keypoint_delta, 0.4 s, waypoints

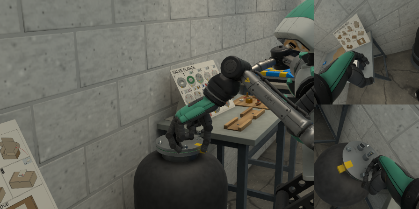R 160 521 1462, 0 100 0, -100 0 0, 5, tips 18 32 107, 18 60 108, 7 45 63, -10 43 56, -22 42 51. L 74 336 851, 1 100 1, 98 -1 -18, 44, tips 15 -17 125, 24 -76 125, 6 -77 125, -10 -40 66, -22 -39 60. Base. Camera 567, -1 26 97, 100 3 0

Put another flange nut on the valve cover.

R500501500495501500505501499t500506496i501493497m500500500r500500500l500500500 L500500500496500501504500499t500500500r500500500l500500499 B500500500
